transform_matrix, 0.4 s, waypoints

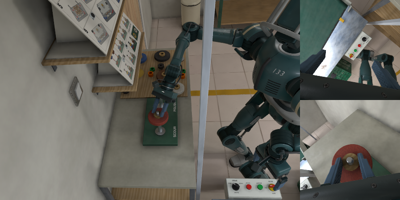R 614 -88 981, 57 41 -72, 58 -81 0, 36. L 349 360 1012, 0 0 -100, 0 -100 0, 110. Base. Camera 781 654 1906, -13 -66 -74, -94 31 -12
right matrix: 0.584 0.581 0.568 0.614 0.414 -0.814 0.407 -0.088 0.698 -0.003 -0.716 0.981; gripper: 0.036
left matrix: 1.000 0.001 0.000 0.349 0.001 -1.000 0.000 0.360 0.000 0.000 -1.000 1.012; gripper: 0.110
base: 0.000 0.000 0.000

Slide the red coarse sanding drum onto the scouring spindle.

right matrix: 0.585 0.581 0.567 0.613 0.413 -0.814 0.408 -0.089 0.698 -0.004 -0.716 0.904; gripper: 0.000
left matrix: 1.000 0.001 0.000 0.349 0.001 -1.000 0.000 0.361 0.000 0.000 -1.000 1.012
